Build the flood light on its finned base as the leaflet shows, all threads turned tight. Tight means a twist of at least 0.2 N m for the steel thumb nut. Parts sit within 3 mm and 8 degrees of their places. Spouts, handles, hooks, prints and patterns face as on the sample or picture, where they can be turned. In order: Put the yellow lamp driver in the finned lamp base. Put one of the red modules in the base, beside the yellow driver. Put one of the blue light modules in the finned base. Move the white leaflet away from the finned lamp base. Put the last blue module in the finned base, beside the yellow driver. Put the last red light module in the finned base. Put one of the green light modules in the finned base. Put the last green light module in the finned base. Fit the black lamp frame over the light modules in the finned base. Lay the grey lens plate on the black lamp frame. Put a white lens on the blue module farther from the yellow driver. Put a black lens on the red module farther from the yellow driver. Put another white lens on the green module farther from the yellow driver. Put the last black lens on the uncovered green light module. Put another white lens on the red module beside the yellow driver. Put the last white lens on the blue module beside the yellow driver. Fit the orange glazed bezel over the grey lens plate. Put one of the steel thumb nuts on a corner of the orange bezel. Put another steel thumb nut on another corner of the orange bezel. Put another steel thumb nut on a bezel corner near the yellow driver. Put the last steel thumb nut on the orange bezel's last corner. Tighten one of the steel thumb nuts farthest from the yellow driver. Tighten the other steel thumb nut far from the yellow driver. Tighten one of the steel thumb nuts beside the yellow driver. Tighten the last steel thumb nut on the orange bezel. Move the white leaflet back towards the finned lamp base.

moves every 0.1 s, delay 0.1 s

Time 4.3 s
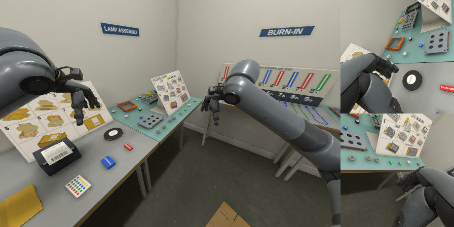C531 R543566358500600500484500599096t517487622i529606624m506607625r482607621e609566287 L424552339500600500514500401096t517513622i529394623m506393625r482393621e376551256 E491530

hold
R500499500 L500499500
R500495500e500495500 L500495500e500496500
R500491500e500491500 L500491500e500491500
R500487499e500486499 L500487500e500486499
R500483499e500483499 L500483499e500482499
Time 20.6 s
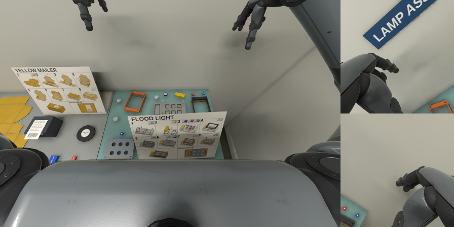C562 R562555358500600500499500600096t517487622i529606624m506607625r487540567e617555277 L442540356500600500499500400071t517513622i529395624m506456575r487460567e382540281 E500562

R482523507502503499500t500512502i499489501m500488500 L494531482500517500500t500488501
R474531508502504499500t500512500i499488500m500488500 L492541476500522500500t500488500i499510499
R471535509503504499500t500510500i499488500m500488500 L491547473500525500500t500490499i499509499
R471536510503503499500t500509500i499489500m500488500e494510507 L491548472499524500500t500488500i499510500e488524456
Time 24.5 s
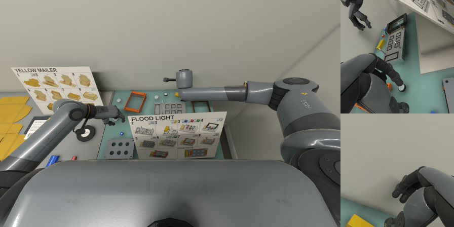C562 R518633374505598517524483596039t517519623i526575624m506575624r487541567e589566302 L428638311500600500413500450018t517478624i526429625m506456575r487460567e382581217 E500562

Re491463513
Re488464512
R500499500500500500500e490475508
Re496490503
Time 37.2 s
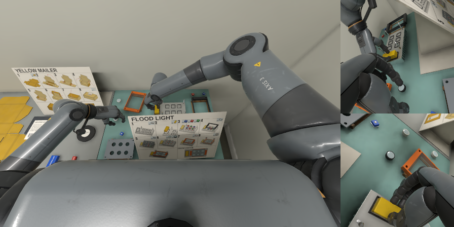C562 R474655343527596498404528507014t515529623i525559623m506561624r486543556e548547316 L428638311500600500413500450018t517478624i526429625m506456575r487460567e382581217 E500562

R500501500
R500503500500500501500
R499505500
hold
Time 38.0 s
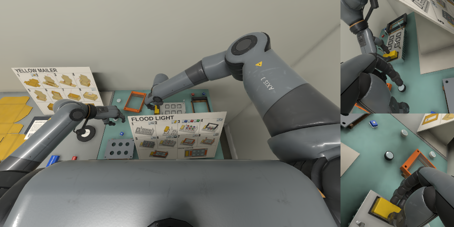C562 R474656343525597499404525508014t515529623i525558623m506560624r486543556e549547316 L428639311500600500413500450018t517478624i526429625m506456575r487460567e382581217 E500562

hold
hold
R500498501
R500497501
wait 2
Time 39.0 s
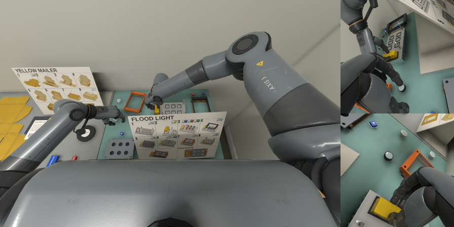C562 R474655343525597499404525508014t515529623i525558623m506561624r486543556e549546316 L428638311500600500413500450018t517478624i526429625m506456575r487460567e382581217 E500562

R498500500502500500500
R498501500502500501500
R498502500502500501500
R498504500
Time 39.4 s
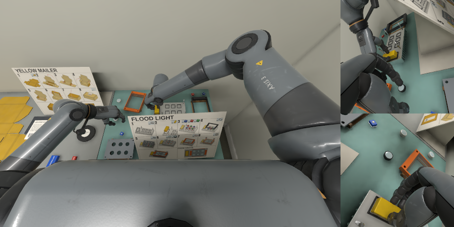C562 R474655344525597501404525509014t515529623i525558623m506560624r486543556e548546316 L428638311500600500413500450018t517478624i526429625m506456575r487460567e382581217 E500562

R498505500
R499500501500500500500
hold
hold
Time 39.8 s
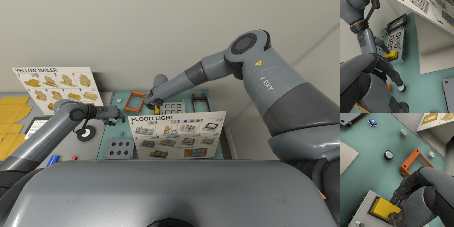C562 R474656344525597501404525509014t515529623i525558623m506560624r486543556e548546316 L428638311500600500413500450018t517478624i526429625m506456575r487460567e382581217 E500562

R499500500
hold
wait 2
R498499500
hold
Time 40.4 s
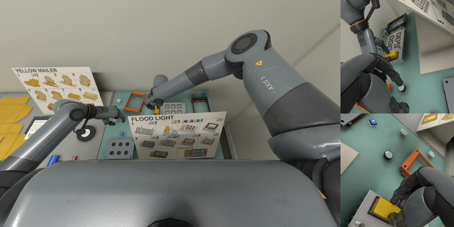C562 R474656343525597501404525509014t515529623i525558623m506560624r486543556e548546316 L428638311500600500413500450018t517478624i526429625m506456575r487460567e382581217 E500562

hold
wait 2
R498499500
R498498501501500500500
R498499501
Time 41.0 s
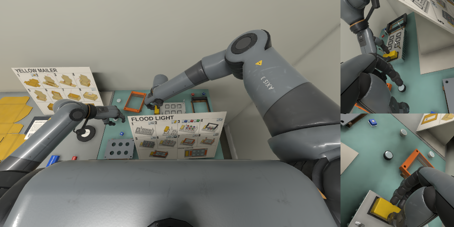C562 R474656343525597501404525510014t515529623i525558623m506560624r486543556e548546316 L428638311500600500413500450018t517478624i526429625m506456575r487460567e382581217 E500562

R498501501
R498503501
R498504501
R498504501
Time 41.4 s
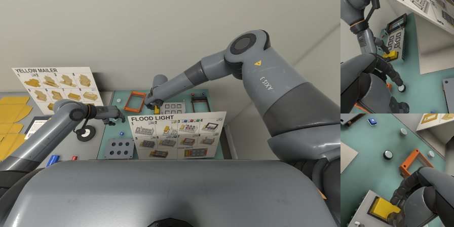C562 R474656344526597502404525510014t516528623i524557623m506559623r486543556e548546316 L428638311500600500413500450018t517478624i526429625m506456575r487460567e382581217 E500562

R499500501
hold
hold
hold
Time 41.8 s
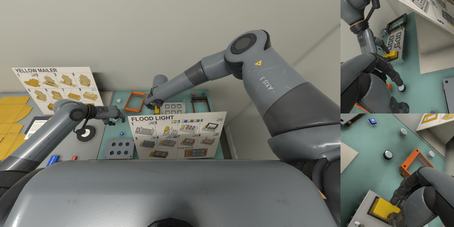C562 R474656343526597502404525510014t516528623i524557623m506559623r486543556e548546316 L428639311500600500413500450018t517478624i526429625m506456575r487460567e382581217 E500562

hold
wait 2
R498499501
hold
hold
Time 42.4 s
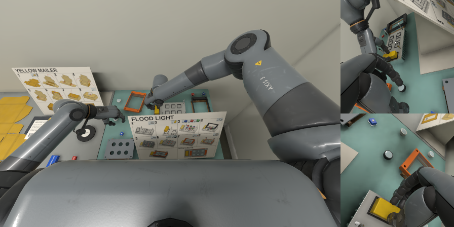C562 R474656344526597502404525510014t516528623i524557623m506559623r486543556e548546316 L428638311500600500413500450018t517478624i526429625m506456575r487460567e382581217 E500562

hold
R499499501501500502500
R499498501502500506500
R500498500501500506500
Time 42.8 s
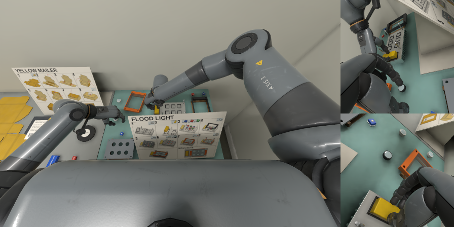C562 R474656344524597503403523510014t516528623i524558623m506560623r486543556e549545316 L428638311500600500413500450018t517478624i526429625m506456575r487460567e382581217 E500562

R500501499
R499503499500500501500
R499504500
R500505500
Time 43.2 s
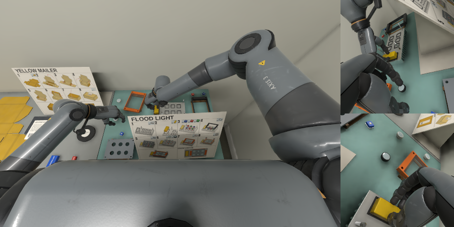C562 R473656344519598503402519511014t516529623i525558623m506560623r486543556e551546316 L428638311500600500413500450018t517478624i526429625m506456575r487460567e382581217 E500562

R500500500
hold
hold
hold
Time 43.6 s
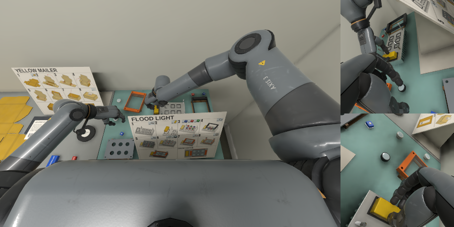C562 R474656344519598503402519511014t516529623i525558623m506560624r486543556e551546316 L428639311500600500413500450018t517478624i526429625m506456575r487460567e382581217 E500562

hold
hold
R501499499
R501498499
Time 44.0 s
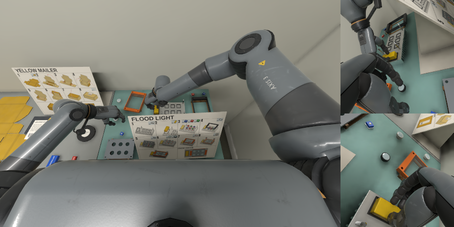C562 R474656344519598503402519511014t515529623i525558623m506560624r486543556e551546316 L428638311500600500413500450018t517478624i526429625m506456575r487460567e382581217 E500562

hold
hold
hold
R499500501500500499500
R498500501500501497500
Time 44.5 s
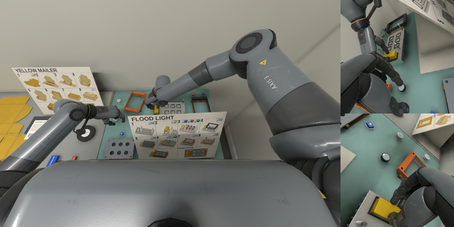C562 R474655343519598503402519510014t515529623i525558623m506560624r486543556e551545316 L428638311500600500413500450018t517478624i526429625m506456575r487460567e382581217 E500562

R497501501500501497500
R498503501
R499504500
R500499500
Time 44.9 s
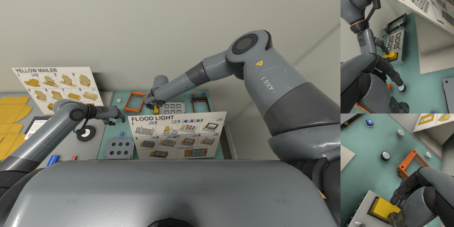C562 R473656344523597503403522512014t515529623i525558623m506560623r486543556e549546316 L428638311500600500413500450018t517478624i526429625m506456575r487460567e382581217 E500562

hold
R499500501
hold
hold
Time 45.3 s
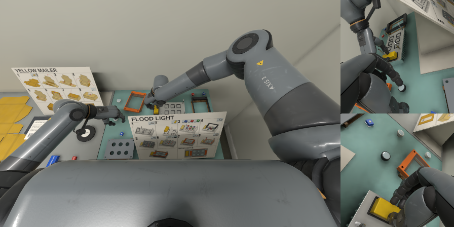C562 R473656344523597503403522511014t516529623i525558623m506560623r486543556e549546316 L428639311500600500413500450018t517478624i526429625m506456575r487460567e382581217 E500562

hold
hold
R499499501
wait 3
Rt503517495i500497499m500495498r500500501
Rt502507499i500504501m500502500r500499505
Rt501495500i501512501m500510501
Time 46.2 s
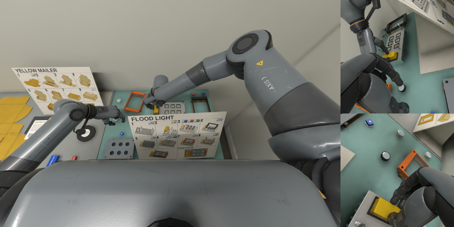C562 R473655344523597503403522511014t516529623i525558623m506560623r486543556e549546316 L428638311500600500413500450018t517478624i526429625m506456575r487460567e382581217 E500562

Rt501491500i501514501m500513501r500497507
Rt501489500i501512501m500511501r500498507
Rt500493500r500499505
Rt500498500i500502500
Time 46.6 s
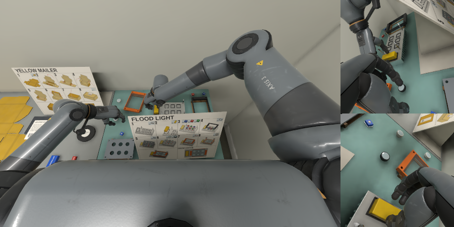C562 R473655344522597503403522511033t517522623i526571624m506572625r487540564e549546316 L428639311500600500413500450018t517478624i526429625m506456575r487460567e382581217 E500562

hold
hold
hold
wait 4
R500490500
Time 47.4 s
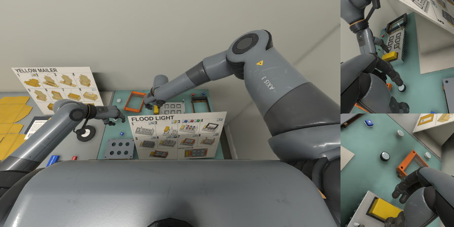C562 R473655344522597503403522511037t517520623i526573625m506574625r487540566e549546316 L428639311500600500413500450018t517478624i526429625m506456575r487460567e382581217 E500562

R500479500
R500473499
R501473499
R500482500
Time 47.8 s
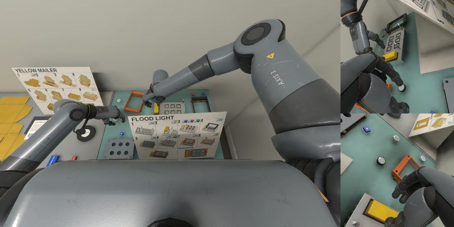C562 R473646344522597503403522511037t517520623i526573625m506574625r487540566e552541316 L428639311500600500413500450018t517478624i526429625m506456575r487460567e382581217 E500562

hold
hold
R500500500
hold
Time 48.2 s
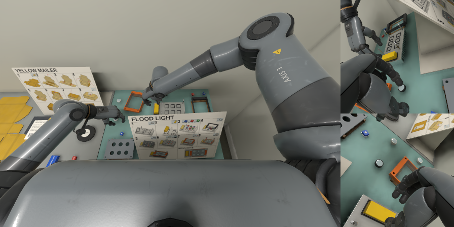C562 R473644344522597503403522511037t517520623i526573625m506574625r487540566e553538316 L428639311500600500413500450018t517478624i526429625m506456575r487460567e382581217 E500562

Rt500496501i501505501m500496498
Rt500487502i502515502m500483488
Rt500476500i502522501m500471468
Rt500472498i502526498m500476459
Rt500479497i502518497m500487464
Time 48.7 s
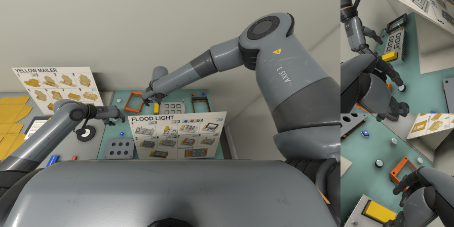C562 R473643344522597503403522511047t517508625i527587627m506556612r487540566e553538316 L428638311500600500413500450018t517478624i526429625m506456575r487460567e382581217 E500562

hold
Rm500499492
hold
R501500501t500502501i499493502m500500499
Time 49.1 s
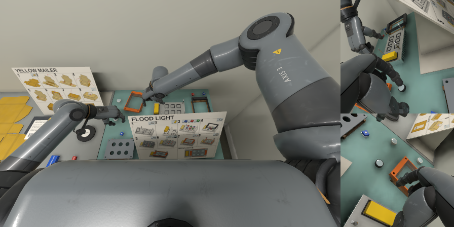C562 R473643344522597503403522511070t517488622i529605624m506544576r487540566e553538316 L428639311500600500413500450018t517478624i526429625m506456575r487460567e382581217 E500562

R508501504501500501500t500507501i499487501e504497500
R517502507502499502500t500511501i498484501e513495499
R527504511503499503500t500513501i499489500e520498499
R533505514504498504500i499489500
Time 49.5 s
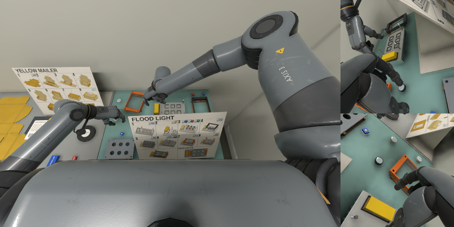C562 R477644346521598505403520511059t517492623i528592625m506544575r487540566e556537316 L428639311500600500413500450018t517478624i526429625m506456575r487460567e382581217 E500562

R536505515504498505500i499488500
R536506515504498505500t500504498i499489500
R536506515504498504500t500509500i499488500e524500495
R535505516504499504500t500511500i500495500e524502494
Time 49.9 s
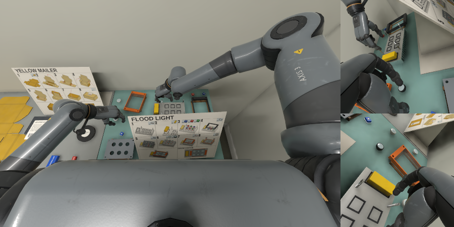C562 R491646352514598511401513509042t517503624i526579625m506544575r487540566e568537314 L428638311500600500413500450018t517478624i526429625m506456575r487460567e382581217 E500562

R535505515505499504500t500511500i500495500e528507492
R536506515504498504500t500509500e527510491
R536506515504498504500t500509500e527513490
R534505515504498504500t500500499i500496499e529519487
